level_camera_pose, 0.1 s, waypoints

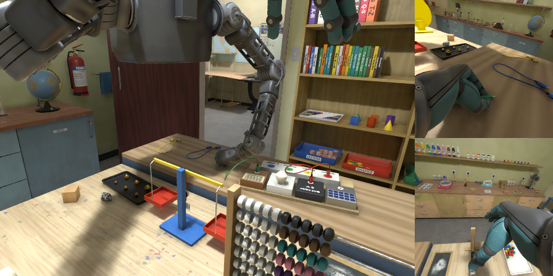R 129 -27 369, 39 89 22, 53 -1 -85, 96, tips 15 -12 123, 21 106 124, 4 106 125, -13 107 122. L 77 527 1172, -14 74 66, 98 1 20, 1, tips 17 -35 123, 16 -58 124, 7 -44 64, -10 -42 57. Base. Camera 539, 1 33 95, 100 -2 0
R532493342539589522553499415096t500500500i500500500m500500500r500500500 L519632543486574566598501520001t500500500i500500500m500500500r500500500 B500500500

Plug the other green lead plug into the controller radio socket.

L520629543485575565598501521000t499488496i502511496 B500500499
